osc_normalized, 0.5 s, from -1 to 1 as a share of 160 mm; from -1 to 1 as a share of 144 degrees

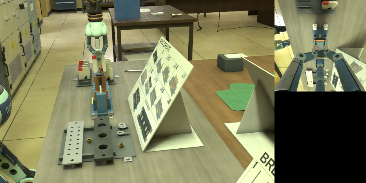R 453 66 179, 0 0 -100, 87 -50 0, 0, tips 0 -7 145, 5 2 145, -10 6 146. Base. Camera 448 -1238 530, 12 92 -37, 99 -14 -3

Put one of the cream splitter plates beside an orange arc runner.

[-0.001, 0.001, -0.070, 0.000, 0.000, 0.000, 0.82, 0.000, 0.000, 0.000, 0.000, 0.000, 0.000, 0.000, 0.000, 0.000, 0.000, 0.000, 0.000]
